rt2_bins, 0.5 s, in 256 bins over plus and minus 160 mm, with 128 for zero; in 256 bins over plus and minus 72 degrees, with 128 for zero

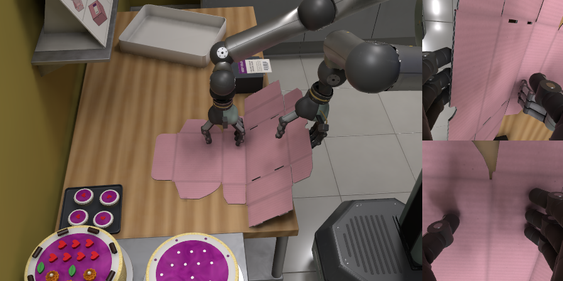R 662 -62 841, -1 0 -100, -100 -6 1, 72, tips 0 -46 145, 23 46 147, 0 43 147, -23 43 147. L 463 66 971, 30 2 -95, 95 5 30, 80, tips 0 50 145, 23 -48 147, 0 -47 147, -23 -48 147. Base. Camera 736 1035 1992, -2 -69 -73, -100 5 -2

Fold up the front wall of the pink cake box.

0 119 128 162 129 127 128 182 128 139 127 128 118 128 128 117 128 128 117 128 116 127 106 128 126 128 162 128 119 128 128 142 128 128 142 128 128 142 128 128 128 128
